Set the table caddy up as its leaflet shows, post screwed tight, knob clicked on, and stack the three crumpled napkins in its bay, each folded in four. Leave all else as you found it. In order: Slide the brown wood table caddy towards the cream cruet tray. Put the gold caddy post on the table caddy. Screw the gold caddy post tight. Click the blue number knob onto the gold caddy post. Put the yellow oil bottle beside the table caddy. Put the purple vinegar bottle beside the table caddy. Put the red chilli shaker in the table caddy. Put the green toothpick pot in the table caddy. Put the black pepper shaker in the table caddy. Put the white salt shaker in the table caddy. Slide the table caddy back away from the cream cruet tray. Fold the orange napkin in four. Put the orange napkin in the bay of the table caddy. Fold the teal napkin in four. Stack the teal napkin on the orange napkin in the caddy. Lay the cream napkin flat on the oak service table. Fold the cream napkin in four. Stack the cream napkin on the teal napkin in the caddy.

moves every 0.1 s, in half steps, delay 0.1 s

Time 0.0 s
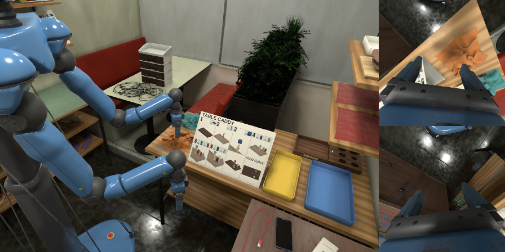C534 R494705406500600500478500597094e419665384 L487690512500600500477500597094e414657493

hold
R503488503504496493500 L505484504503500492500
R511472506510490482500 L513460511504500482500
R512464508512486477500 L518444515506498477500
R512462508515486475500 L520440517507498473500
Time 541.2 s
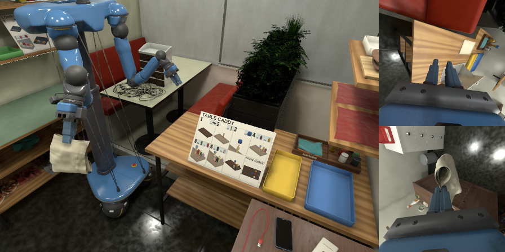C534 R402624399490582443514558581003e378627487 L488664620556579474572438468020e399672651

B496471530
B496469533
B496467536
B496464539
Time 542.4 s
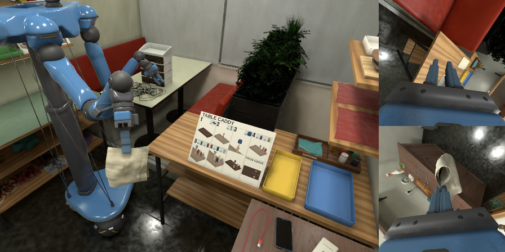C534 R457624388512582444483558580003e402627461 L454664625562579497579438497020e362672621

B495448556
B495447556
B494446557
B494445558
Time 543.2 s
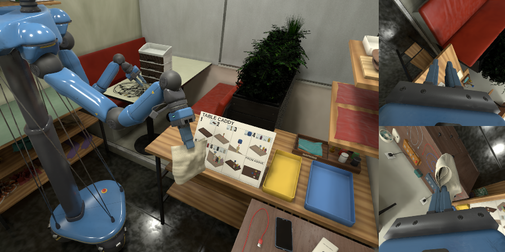C534 R509624397531582452456557569003e431627446 L424664619559579519575438524020e338672583

B495445558
B495446558
B494446557
B494447555
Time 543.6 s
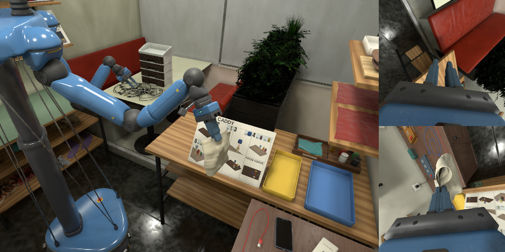C534 R534624409539582458444557560003e448627443 L410664611555579529569438537020e332672561

B494449554
B495450554
B495451552
B495453550
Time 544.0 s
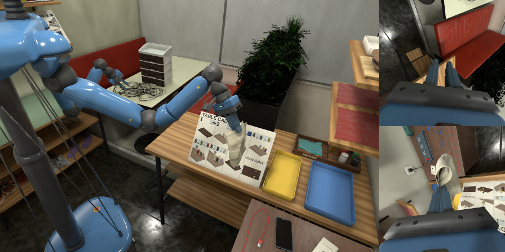C534 R554624423546582465435557549003e464627443 L398664602549579538562438548020e330672539

B495455548
B495457546
B495459544
B495461542
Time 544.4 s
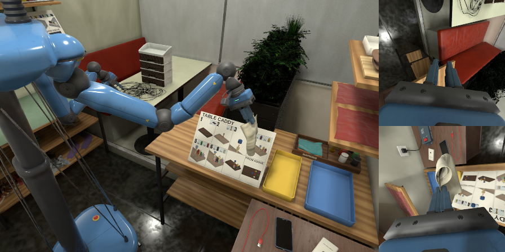C534 R570624439550582473428557539003e479627445 L390664593543579545554438557020e331672520

B495463539
B495466536
B496468533
B496471531
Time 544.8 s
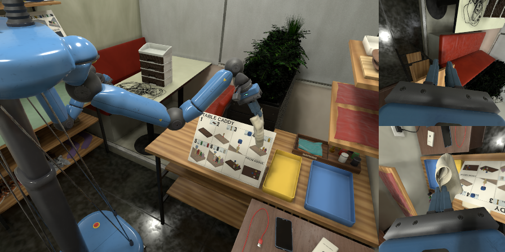C534 R581624453553582479424557531003e490627448 L383664584537579549547438563020e334672505

B497474528
B497477525
B497479522
B497483519
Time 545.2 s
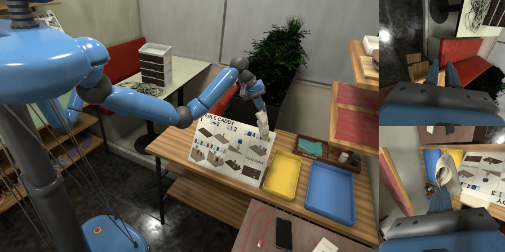C534 R588624465555582484422557523003e499627452 L379664577533579553541438567020e338672492

B498486515
B498489511
B499492508
B499495505
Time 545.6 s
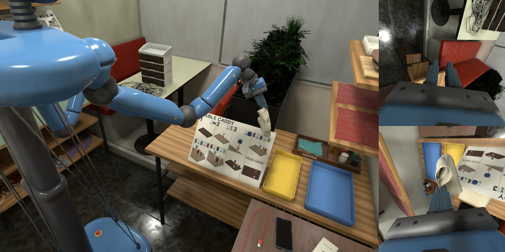C534 R591624469556582486421557521003e502627453 L378664574531579554539438568020e340672488

hold
B502496503
B506489506
B510481509
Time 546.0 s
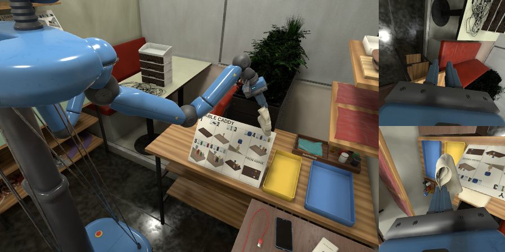C534 R591623471556582486421558520003e503628454 L378664574530579554538438569020e341672487

B513473512
L511500499499500502500 B516467515
B519461518
B522456521
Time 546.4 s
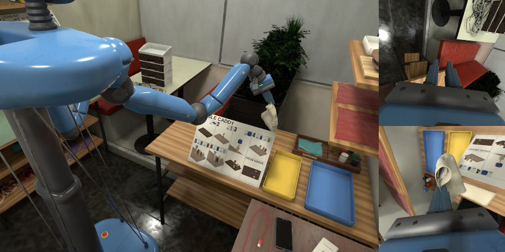C534 R606624481556582489420558516003e519628460 L388664573527579555535438571020e355672485

B525451524
B527447525
B529444527
B531441528
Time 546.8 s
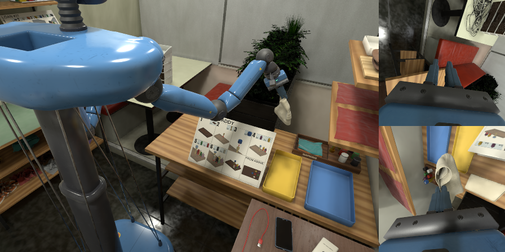C534 R624623495557582493419558511003e536627467 L400664573524579557530438573020e371672483

B532439529
L504500501 B531439529
B531439530
B531440529
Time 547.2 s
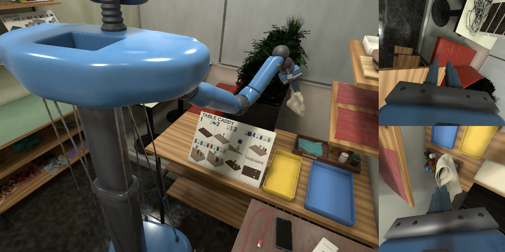C534 R649624518557582498418557503003e562627481 L419664575518579559523439575020e397672482

B530442528
B528445527
B527448525
R498498499 B525452523
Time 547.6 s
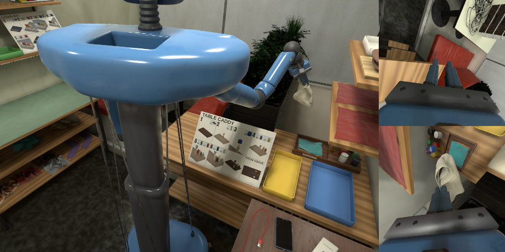C534 R669624541557582503418557496003e586627497 L435664578513579560517439577020e421672483

B522457520
B518463518
B515469515
B512475512
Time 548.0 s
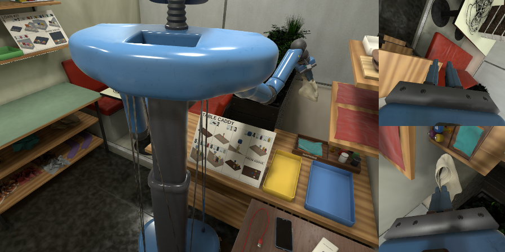C534 R684625560557582507419557491003e606627513 L447664581509579561512439578020e443672486

B509482508
B505490505
hold
hold
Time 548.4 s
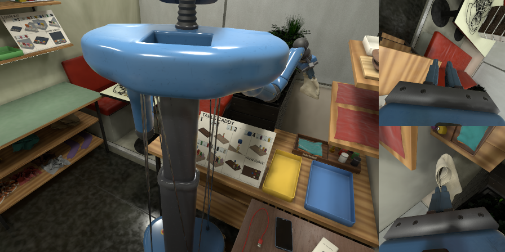C534 R687625565557582508419557489003e610627516 L451664582508579561510439578020e448672487

hold
hold
hold
hold
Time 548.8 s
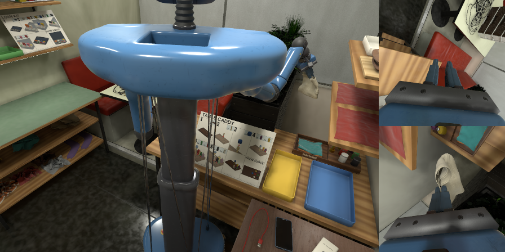C534 R686624564557582508419558489003e610627516 L449664582508579561510438578020e447672487

hold
hold
hold
hold
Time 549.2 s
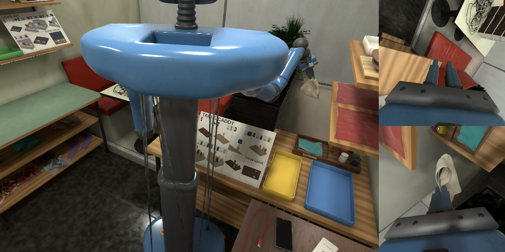C534 R687624564557582508419557489003e610627516 L450664582508579561510439578020e448672487

hold
hold
hold
hold
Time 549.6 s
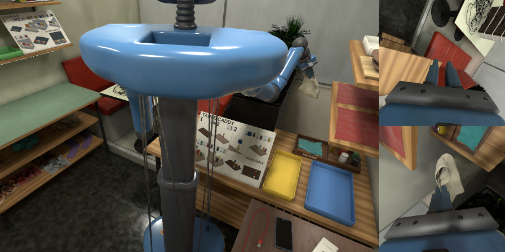C534 R686624564557582508419558489003e610627516 L450664582508579561510438578020e448672487

hold
hold
hold
hold
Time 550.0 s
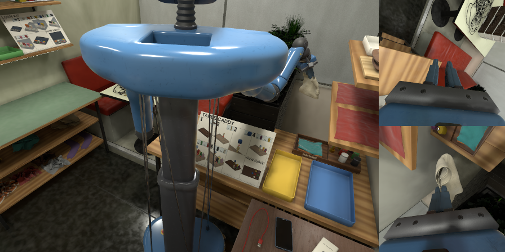C534 R687624564557582508419557489003e610627516 L450664582508579561510439578020e448672487

hold
hold
R500502500e499498497 L500492500e500494500
Re496494494 L500482500e500482500
Re494490494 L500474500e501474498
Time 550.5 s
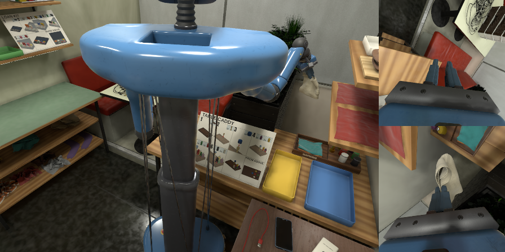C534 R687624564557582508419557489003e610627516 L450663582508579561510439578020e448670487

Re494488494 L499472497e501472498
Re494488494 L499474497e501474498
R501498498 L500482500e500480500
L500492500e500490500
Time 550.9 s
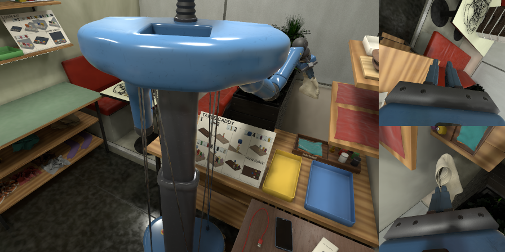C534 R686624564557582508419557489003e609625515 L450658582508579561510438578020e448666487

hold
L500498500
hold
hold
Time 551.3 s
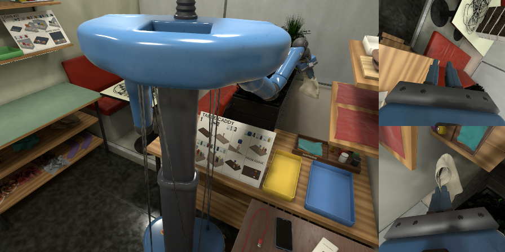C534 R687624564557582508419557489003e609624514 L450657582508579561510439578020e448665487

R499522483499506502500
R501546465499514502500
R506554458499516502500
R506552458499516502500
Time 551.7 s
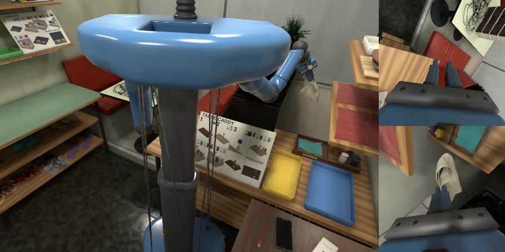C534 R687629560557582505418557493003e608627512 L450657582508579561510439578020e448665487

R505552460501516503500
R505552460501516503500
R505552460499518502500
R507552460499518504500
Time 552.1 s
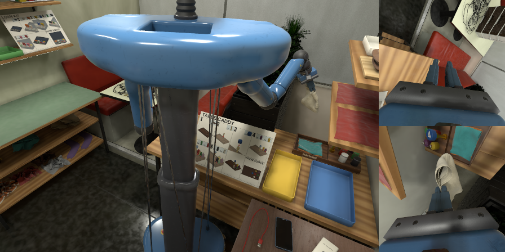C534 R688641551555583498417555504003e606634507 L450657582508579561510439578020e448665487

R508552458499516504500
R508550458499516502500
R508552458501518503500
R510552459501518503500
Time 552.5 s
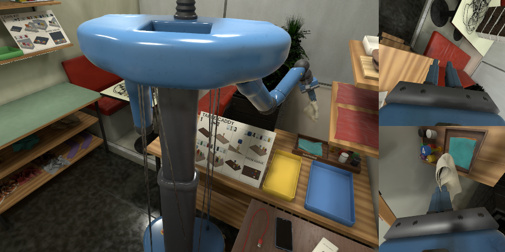C534 R690653542553584490417554515003e604639502 L450657582508579561510439578020e448665487

R517548461500516500500
R523548463499516497500
R527548465499518497500
R530546466501518498500
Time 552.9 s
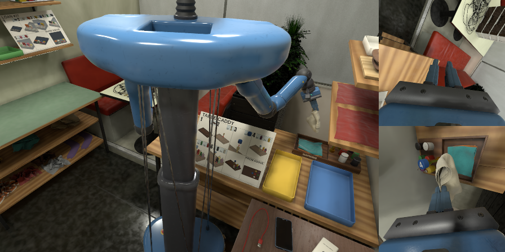C534 R694664534551584484419553526003e604641498 L450657582508579561510438578020e448665487

R534542467501516498500
R536542468500516500500
R536540468499516497500
R539538467497514495500
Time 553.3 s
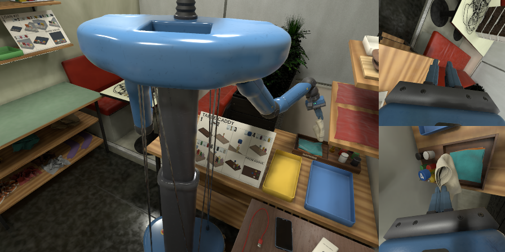C534 R701674526549584477424554536003e608640496 L450657582508579561510439578020e448665487

R542536470499512496500
R541532472499512496500
R527518484
hold
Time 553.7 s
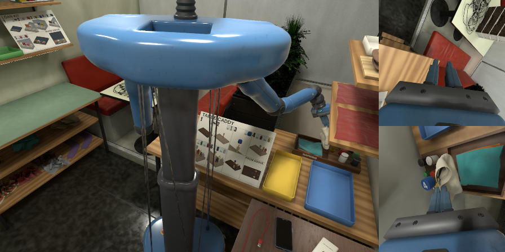C534 R710683519549582470430557543003e613635495 L450657582508579561510439578020e448665487

hold
R498498499
hold
hold
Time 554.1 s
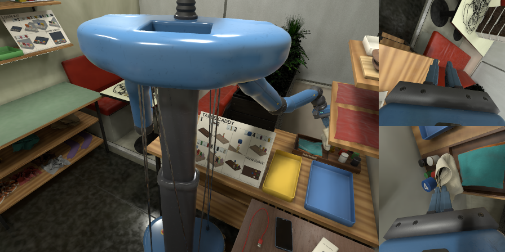C534 R711683519549582470430557543003e614634495 L450657582508579561510439578020e448665487

hold
hold
hold
hold
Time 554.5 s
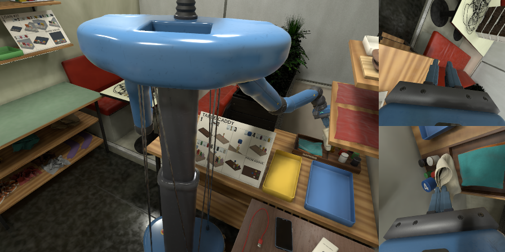C534 R711683519549582470430557543003e614634495 L450657582508579561510439578020e448665487

hold
hold
hold
hold
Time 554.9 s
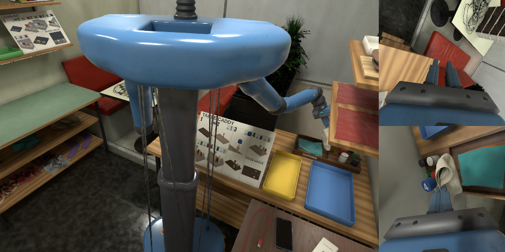C534 R711683519549582470430557543003e614634495 L450657582508579561510439578020e448665487

hold
hold
hold
hold
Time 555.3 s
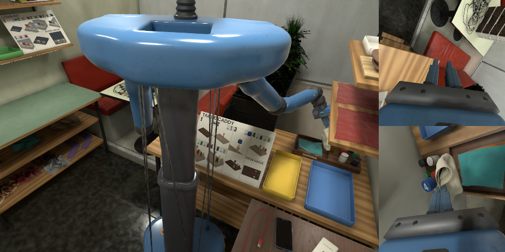C534 R711683519549582470430557543003e614634495 L450657582508579561510439578020e448665487

hold
hold
hold
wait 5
R508510496498506499500
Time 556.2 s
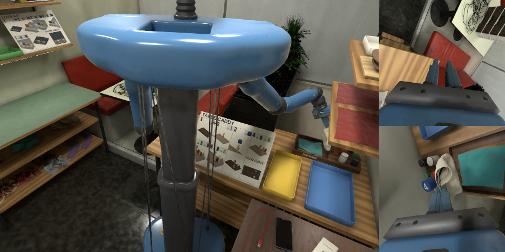C534 R711683519549582470430557543003e614634495 L450657582508579561510439578020e448665487

R517520493498512499500
R517526493499512497500
R510530495501510498500
R503530497501506498500
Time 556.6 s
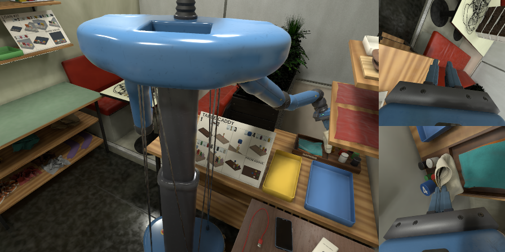C534 R714688518547581466434559547003e618628497 L450657582508579561510438578020e448665487

R500530500
R494528504
R487526506500498500500
R482522511500496500500
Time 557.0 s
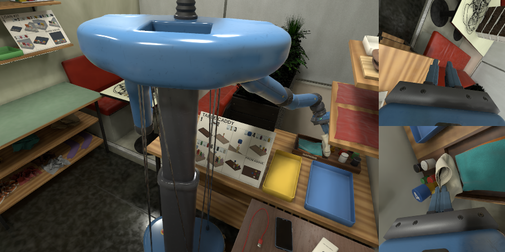C534 R714695518547581465435559548003e621624499 L450657582508579561510438578020e448665487

R478518514502494501500
R475516517501494503500
R473514516501494503500
R473510516502492501500
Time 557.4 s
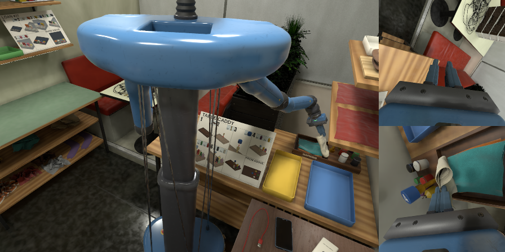C534 R709699521548581467432558546003e616629499 L450657582508579561510439578020e448665487

R474508514502494501500
R484502509500496500500
hold
hold
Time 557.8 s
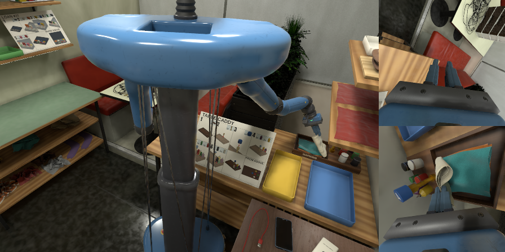C534 R704700524549582470430558543003e611635498 L450657582508579561510439578020e448665487

hold
hold
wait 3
R492506506500498500500
R484514511500496500500
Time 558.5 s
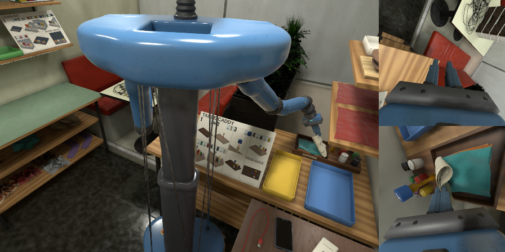C534 R705700524549582470430558543003e611635498 L450657582508579561510439578020e448665487

R479518512500496500500
R479518512500496500500
R481516513500496500500
R481518513500496500500
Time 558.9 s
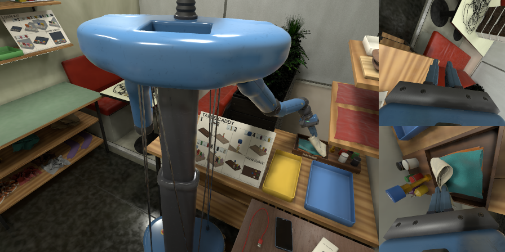C534 R701704526550582471429558541003e608638498 L450657582508579561510439578020e448665487

R482520511
R482520509
R482518511499500497500
R482518509
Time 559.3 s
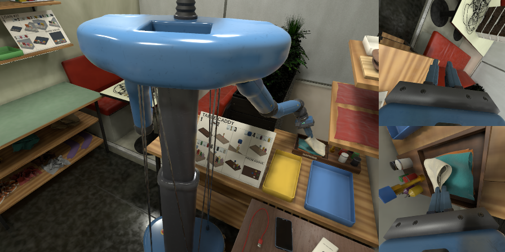C534 R697708529550582472428558539003e606640498 L450657582508579561510439578020e448665487

R490512505
hold
hold
hold
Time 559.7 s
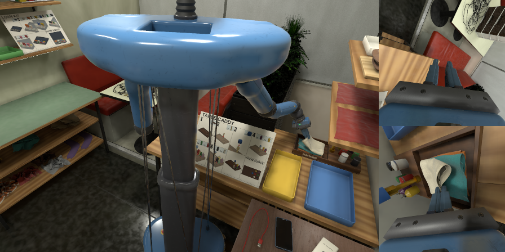C534 R694711530551581472429559539003e604640499 L450657582508579561510439578020e448665487

hold
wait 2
R493508502501500498500
R485516506499500497500
R481520506
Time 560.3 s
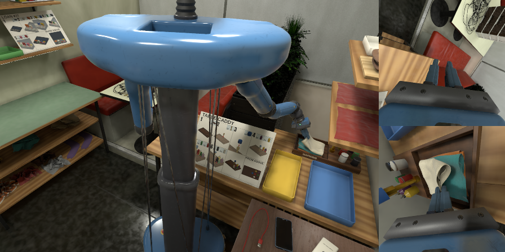C534 R693712530552581472429559539003e604641499 L450657582508579561510439578020e448665487

R484518505499500497500
R485520501499500497500
R487518502499500497500
R491510501
